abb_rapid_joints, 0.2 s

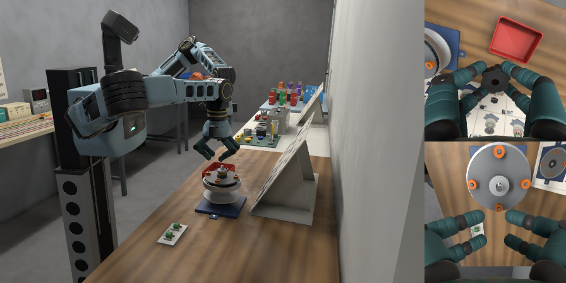R joints 119 42 -109 108 -69 85 -109, 437 -148 173, -1 -1 -100, 99 -17 -1, 22, tips 19 -19 109, 19 19 109, -19 19 109, -19 -19 109. L joints 138 23 -128 104 -49 69 154, 430 81 190, 1 -1 -100, -9 100 -1, 17, tips 19 14 129, 19 -19 131, -19 -14 129, -19 20 131. Torso joints 644. Base. Camera 570 -1043 517, -15 94 -30, 99 16 0
T_ROB_R: MoveAbsJ [119.1,41.9,-109.4,107.9,-69.4,85.4,-108.8], vmax, fine, tool0;
T_ROB_R: g_MoveTo 21.8;
T_ROB_R: Set_thumb [18.6,-19.2,109.1];
T_ROB_R: Set_index [18.6,18.8,108.9];
T_ROB_R: Set_middle [-18.6,19.3,108.9];
T_ROB_R: Set_ring [-18.6,-18.8,108.9];
T_ROB_L: MoveAbsJ [138.3,22.8,-127.6,104.2,-48.6,69.4,153.7], vmax, fine, tool0;
T_ROB_L: g_MoveTo 17.4;
T_ROB_L: Set_thumb [18.8,14.3,129.1];
T_ROB_L: Set_index [18.6,-19.3,130.5];
T_ROB_L: Set_middle [-18.6,-13.9,128.9];
T_ROB_L: Set_ring [-18.6,19.6,130.5];
Set_torso [643.6];
Set_base [0.0,0.0,0.0];

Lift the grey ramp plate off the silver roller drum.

T_ROB_R: MoveAbsJ [114.7,35.1,-110.7,104.8,-72.2,79.4,-105.9], vmax, fine, tool0;
T_ROB_R: Set_thumb [18.6,-19.3,109.2];
T_ROB_R: Set_index [18.6,18.7,109.0];
T_ROB_R: Set_middle [-18.6,19.5,109.0];
T_ROB_R: Set_ring [-18.6,-19.1,109.0];
T_ROB_L: MoveAbsJ [144.3,37.3,-134.7,112.7,-52.9,72.0,151.7], vmax, fine, tool0;
T_ROB_L: g_MoveTo 3.0;
T_ROB_L: Set_thumb [18.8,12.7,128.8];
T_ROB_L: Set_index [18.6,-7.5,126.5];
T_ROB_L: Set_middle [-18.6,-10.0,127.7];
T_ROB_L: Set_ring [-18.6,7.0,126.5];
Set_base [-0.2,0.1,0.0];
